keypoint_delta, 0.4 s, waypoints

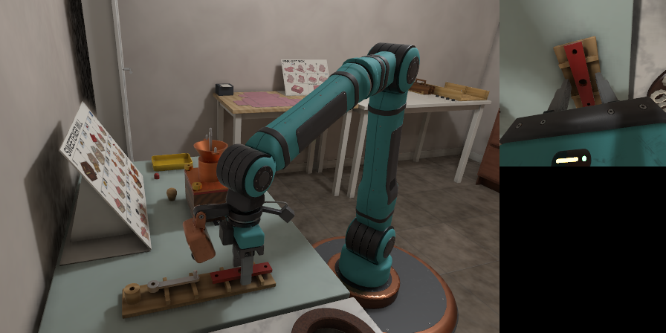R 3 474 568, 0 100 0, 32 0 -95, 46. Base. Camera 506, 2 39 92, 100 -4 0

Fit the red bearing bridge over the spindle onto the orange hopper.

R500495501510500470490500531 B500500500
